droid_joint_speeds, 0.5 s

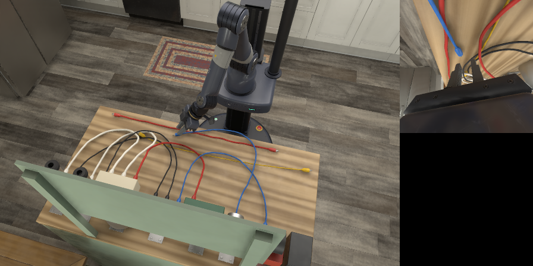R joints 17 30 114 -65 27 105, 426 -211 69, 23 -50 -83, 91 41 0, 24. Torso joints 578. Base. Camera 1177 99 1288, -52 -15 -84, -26 97 -1

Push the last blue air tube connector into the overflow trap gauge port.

[0.07, 0.03, 0.02, -0.08, -0.04, 0.06, 0.79, 0.000, 0.000, 0.000, 0.000]
